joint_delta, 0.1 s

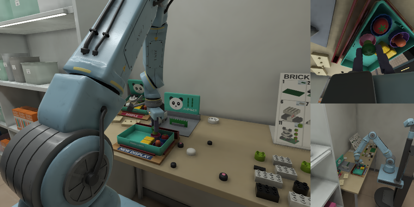R joints 4 36 21 116 -34 37 70, 502 95 71, 0 0 -100, -71 -71 0, 29. Torso joints 523. Base. Camera -58 -221 367, 84 46 -30, 47 -88 -3

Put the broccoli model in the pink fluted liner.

R498506496500499493503494
